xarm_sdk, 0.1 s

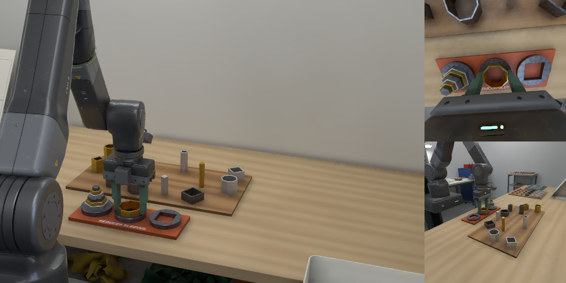R 489 3 834, 0 0 -100, 0 -100 0, 54. Base. Camera -599 -496 1476, 90 25 -37, 28 -96 3
arm.set_servo_cartesian([489.4, 3.2, 834.0, -180.0, -0.2, 0.1])
arm.set_gripper_position(419)
base.move(0.0, 0.0, 0.0)

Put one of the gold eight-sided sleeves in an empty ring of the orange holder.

arm.set_servo_cartesian([488.5, 3.6, 825.0, -179.9, -0.1, 0.1])
arm.set_gripper_position(343)
